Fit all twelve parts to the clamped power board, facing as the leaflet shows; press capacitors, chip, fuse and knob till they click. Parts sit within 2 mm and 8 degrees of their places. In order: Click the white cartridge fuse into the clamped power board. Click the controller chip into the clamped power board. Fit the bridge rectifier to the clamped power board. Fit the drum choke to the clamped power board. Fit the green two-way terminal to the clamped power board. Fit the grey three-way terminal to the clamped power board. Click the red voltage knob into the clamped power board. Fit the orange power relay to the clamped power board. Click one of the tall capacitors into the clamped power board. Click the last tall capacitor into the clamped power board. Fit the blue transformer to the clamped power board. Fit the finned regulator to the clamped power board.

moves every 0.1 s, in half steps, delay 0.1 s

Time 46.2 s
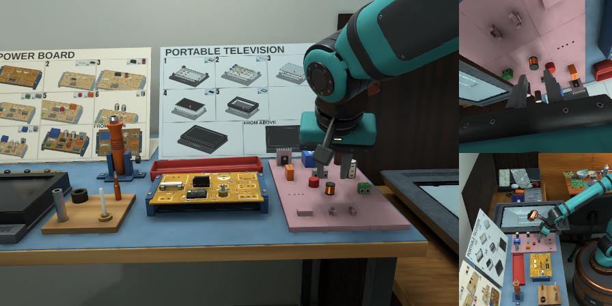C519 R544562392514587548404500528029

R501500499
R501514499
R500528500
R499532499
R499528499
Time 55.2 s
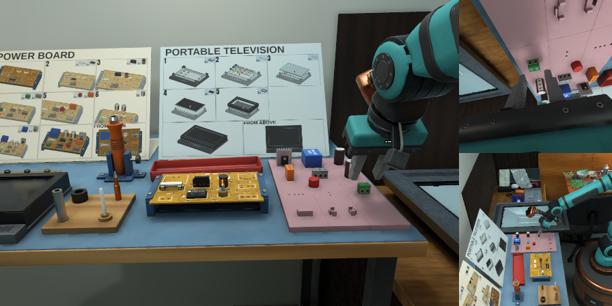C519 R559564392501587550400500502032

R500518497
hold
R500502500
hold
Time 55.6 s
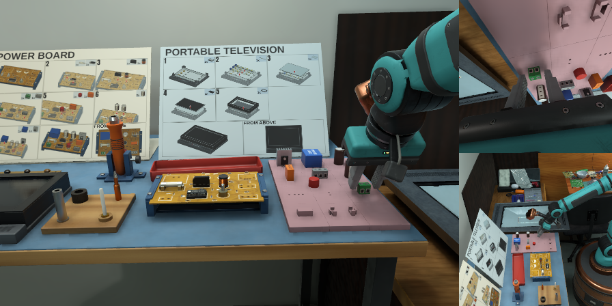C519 R559568392501587550400500502032

R501498499500500500480
R500500497
hold
hold
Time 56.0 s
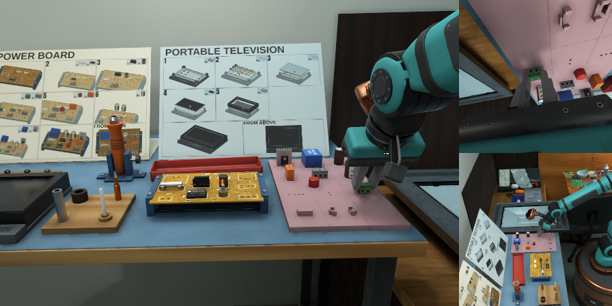C519 R559568392501587550400500502019

hold
R501500499500500500492
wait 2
R500488500
R499472499
R486452497
R467438493
